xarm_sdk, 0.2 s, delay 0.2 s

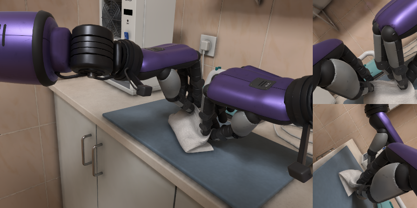R 771 -373 910, 58 12 -81, 49 74 46, 0, tips 27 70 218, 37 94 221, 7 88 220, -22 88 213, -48 92 191. L 867 -319 944, 41 -40 -82, -58 58 -57, 0, tips 27 -68 218, 38 -92 221, 7 -92 220, -22 -89 213, -48 -92 192. Camera 169 -256 1204, 93 5 -37, 8 -99 7
right.set_servo_cartesian([771.4, -373.3, 910.0, 150.4, 22.1, 134.8])
right.set_gripper_position(0)
right.move_thumb(26.7, 70.2, 217.8)
right.move_index(37.2, 93.8, 221.4)
right.move_middle(7.4, 87.9, 219.7)
right.move_ring(-21.9, 87.7, 212.9)
right.move_little(-48.4, 91.9, 191.2)
left.set_servo_cartesian([867.5, -319.0, 944.3, -145.0, 0.4, -134.7])
left.set_gripper_position(0)
left.move_thumb(27.3, -67.6, 218.4)
left.move_index(37.9, -92.1, 220.9)
left.move_middle(6.9, -92.3, 219.6)
left.move_ring(-21.8, -88.5, 213.2)
left.move_little(-48.5, -91.5, 191.5)

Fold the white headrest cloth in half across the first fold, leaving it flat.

right.set_servo_cartesian([770.9, -373.1, 910.1, 150.6, 22.1, 135.0])
right.move_thumb(28.7, 95.6, 208.5)
right.move_index(34.9, 73.5, 213.7)
right.move_middle(8.0, 80.5, 216.3)
right.move_little(-48.3, 92.5, 191.2)
left.set_servo_cartesian([867.8, -319.9, 942.7, -144.7, 0.4, -135.1])
left.move_thumb(28.6, -95.5, 208.5)
left.move_index(35.5, -73.7, 214.0)
left.move_middle(7.8, -85.9, 216.3)
